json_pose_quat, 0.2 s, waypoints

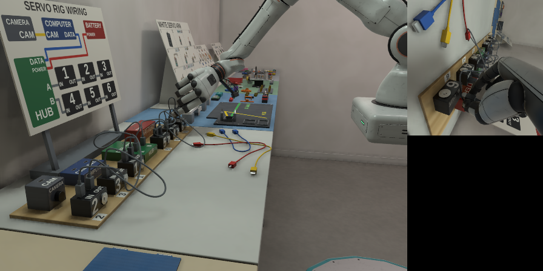R 784 -15 84, 83 16 -53, -20 98 -2, 0, tips 34 59 174, 31 89 178, 8 53 98, -14 52 85, -30 52 79. Base. Camera 407 1161 344, 22 -94 -28, -97 -23 1
{"arm": {"position": [0.784, -0.015, 0.084], "rotation": [0.482, -0.094, 0.870, 0.038], "gripper": 0.000, "thumb": [0.034, 0.059, 0.174], "index": [0.031, 0.089, 0.178], "middle": [0.008, 0.053, 0.098], "ring": [-0.014, 0.052, 0.085], "little": [-0.030, 0.052, 0.079]}, "base": [0.000, 0.000, 0.000]}

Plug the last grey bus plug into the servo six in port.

{"arm": {"position": [0.785, -0.015, 0.083], "rotation": [0.486, -0.097, 0.868, 0.039], "gripper": 0.001, "thumb": [0.034, 0.073, 0.169], "index": [0.030, 0.073, 0.173], "middle": [0.008, 0.052, 0.099], "ring": [-0.014, 0.051, 0.086], "little": [-0.028, 0.051, 0.080]}}
